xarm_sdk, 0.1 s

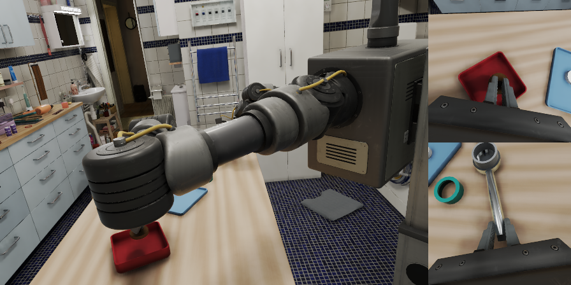R 610 40 18, 22 48 -85, 91 -41 0, 21. L 380 531 68, 48 24 -85, 45 -89 1, 11. Base. Camera -274 780 506, 74 -58 -34, -65 -76 -10
right.set_servo_cartesian([610.5, 39.9, 18.4, 179.7, -32.1, 66.0])
right.set_gripper_position(165)
left.set_servo_cartesian([379.8, 530.8, 68.3, 179.6, -32.2, 27.0])
left.set_gripper_position(82)
base.move(0.0, 0.0, 0.0)

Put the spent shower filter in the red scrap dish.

right.set_servo_cartesian([610.6, 39.9, 18.4, 179.8, -32.0, 66.0])
right.set_gripper_position(120)
left.set_servo_cartesian([380.0, 530.9, 49.0, 180.1, -31.9, 26.7])
left.set_gripper_position(63)
